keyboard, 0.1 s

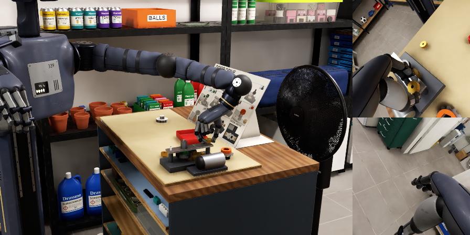R -373 284 910, 0 100 0, 82 0 -58, 96, tips 15 -12 123, 21 106 124, 4 106 125, -13 107 122, -28 104 102. L 114 495 1373, 0 100 1, 100 0 10, 18, tips 15 -30 124, 24 -63 125, 6 -63 125, -10 -40 63, -21 -39 57. Base. Camera 590, 0 29 96, 100 0 0

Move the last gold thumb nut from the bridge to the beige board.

L> q2 x15 ring 0 0 -1
